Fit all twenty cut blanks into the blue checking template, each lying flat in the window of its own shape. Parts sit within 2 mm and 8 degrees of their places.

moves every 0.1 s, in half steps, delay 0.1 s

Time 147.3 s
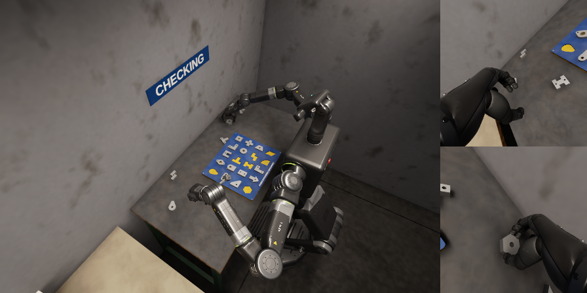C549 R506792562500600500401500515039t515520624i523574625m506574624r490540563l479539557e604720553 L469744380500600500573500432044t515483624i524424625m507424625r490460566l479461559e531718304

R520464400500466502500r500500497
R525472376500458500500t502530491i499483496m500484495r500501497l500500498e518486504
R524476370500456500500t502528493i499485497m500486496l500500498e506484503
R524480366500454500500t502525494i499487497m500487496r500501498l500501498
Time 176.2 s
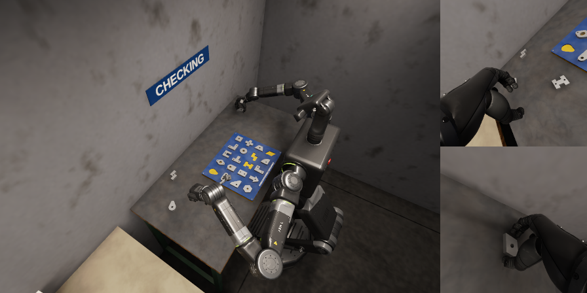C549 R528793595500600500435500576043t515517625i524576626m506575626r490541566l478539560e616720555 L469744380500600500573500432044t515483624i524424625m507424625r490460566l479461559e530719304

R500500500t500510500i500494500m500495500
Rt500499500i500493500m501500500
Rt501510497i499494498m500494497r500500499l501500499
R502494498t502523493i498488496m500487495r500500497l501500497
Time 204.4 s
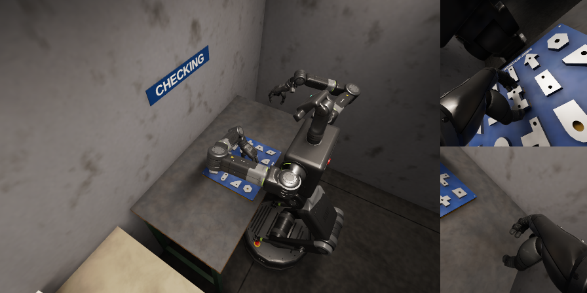C549 R583744556500600500408500538049t515515624i524579625m506578626r490541566l479539560e680713531 L533787464500600500416500554047t515486624i524425625m506425625r490457556l478458551e487712414

hold
Lt501477496i499511498m500511497
hold
hold
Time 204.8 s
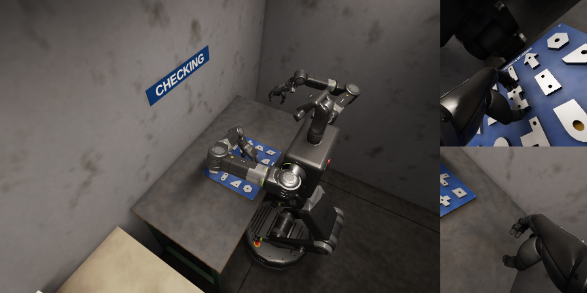C549 R583744556500600500408500538049t515515624i524579625m506578626r490541566l479539560e680713531 L533787464500600500416500554047t515486624i524425625m507425625r490457556l478458551e487712414

hold
L501496496
hold
hold
L498498498t502478496i498510498m499511497
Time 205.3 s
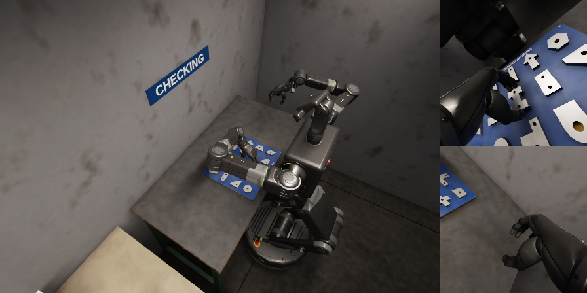C549 R583744556500600500408500538049t515515624i524579625m506578626r490541566l479539560e680713531 L533787464500600500416500554047t515486624i524425625m507425625r490457556l478458551e487712414

hold
hold
L502502498498500500500t502477496i499511498
L504508499496498501500
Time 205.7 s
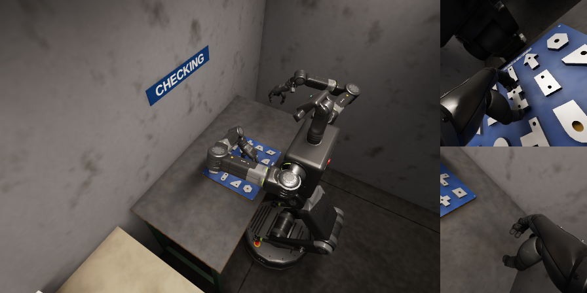C549 R583744556500600500408500538049t515515624i524579625m506578626r490541566l479539560e680713531 L533787464500600500416500554047t515486624i523425625m506425625r490457556l478458551e487712414

L504510499t502476496m500512497
L500510500
hold
L498504498
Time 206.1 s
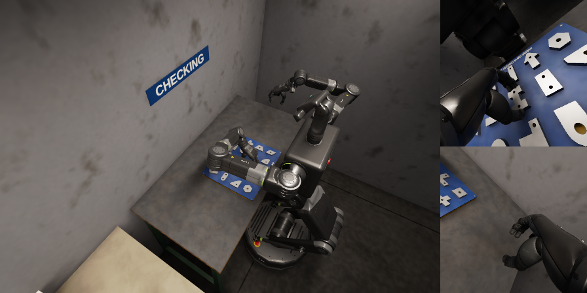C549 R583744556500600500408500538049t515515624i524579625m506578626r490541566l479539560e680713531 L534789464499600498415501553047t515486624i524425625m507425626r490457556l478458551e488713415

hold
hold
L498498498504502499500
L496496497506502497500
L496500497
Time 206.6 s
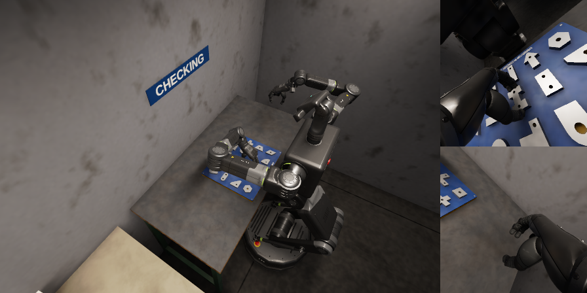C549 R583744556500600500408500538049t515515624i524579625m506578626r490541566l479539560e680713531 L534789464500600499416500554047t515486624i524425625m507425626r490457556l478458551e488713415

L498504498t501477496m499511497
hold
L498504498
L498504498
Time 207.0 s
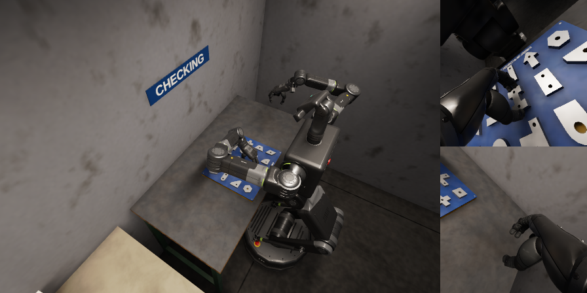C549 R583744556500600500408500538049t515515624i524579625m506578626r490541566l479539560e680713531 L533789464501600501416500554047t515486624i524425625m506425626r490457556l478458551e487713414

hold
hold
L500500498
L500496498500502500500
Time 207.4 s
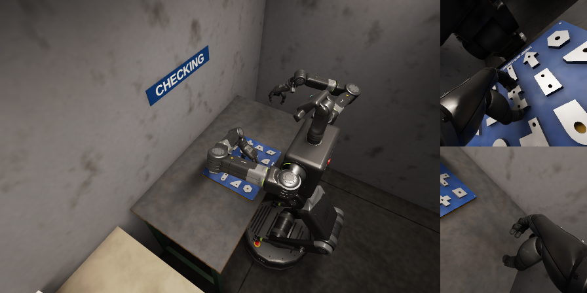C549 R583744556500600500408500538049t515515624i524579625m506578626r490541566l479539560e680713531 L533789464501600501416500554047t515486624i524425625m506425626r490457556l478458551e487713414

L500500498
L500504500
L500506500
hold
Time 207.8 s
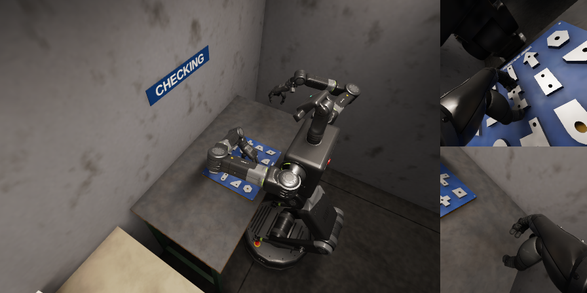C549 R583744556500600500408500538049t515515624i524579625m506578626r490541566l479539560e680713531 L534789464501600500416500554047t515486624i524425625m506425626r490457556l478458551e487714414

hold
hold
L499496496
L497488496502498498500
